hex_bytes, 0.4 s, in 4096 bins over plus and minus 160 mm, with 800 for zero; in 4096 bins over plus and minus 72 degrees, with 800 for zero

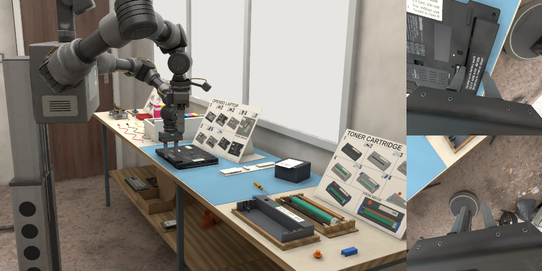R -72 315 1399, 0 100 0, 11 0 -99, 30. L -158 610 2075, 1 100 0, -89 0 -45, 40. Base. Camera 1457, 0 24 97, 100 0 0

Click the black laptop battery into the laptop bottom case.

800800800800800800B927FE7E4814800800800BAB800800800
